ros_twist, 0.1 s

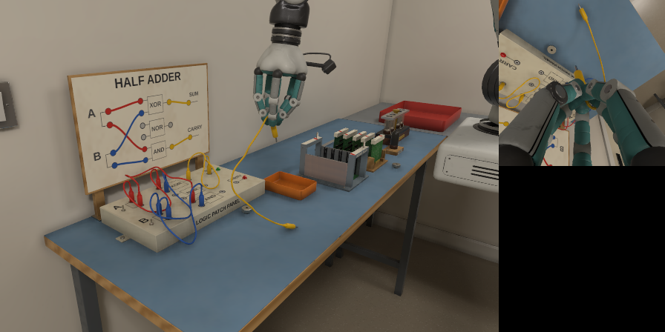R 459 368 259, 3 14 -99, 21 97 14, 7, tips 0 -8 149, 5 1 143, 7 11 149, -7 11 149, -6 1 144. Base. Camera 33 1022 440, 56 -75 -35, -80 -60 1

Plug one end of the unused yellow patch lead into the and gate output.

twist: {linear: {x: 0.179, y: -0.015, z: -0.119}, angular: {x: 0.32, y: -0.04, z: 0.00}}
gripper: {position: 0.000}
thumb: {thumb_x: 0.000, thumb_y: 0.000, thumb_z: 0.000}
index: {index_x: 0.000, index_y: 0.000, index_z: 0.000}
middle: {middle_x: 0.000, middle_y: 0.000, middle_z: 0.000}
ring: {ring_x: 0.000, ring_y: 0.000, ring_z: 0.000}
little: {little_x: 0.000, little_y: 0.000, little_z: 0.000}
cmd_vel: {linear: {x: 0.000, y: 0.000}, angular: {z: 0.00}}
